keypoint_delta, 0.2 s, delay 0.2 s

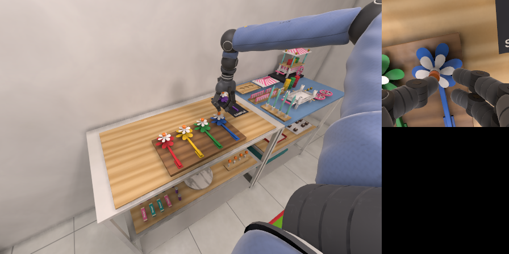R 183 527 765, 0 100 0, 96 0 27, 16, tips 0 -20 176, 15 18 178, -15 19 178. Base. Head -28 41. Camera 659, 0 66 75, 100 0 0

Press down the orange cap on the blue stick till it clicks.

R502501501505499501497499499t500500500i500499500m500500500 B500500500
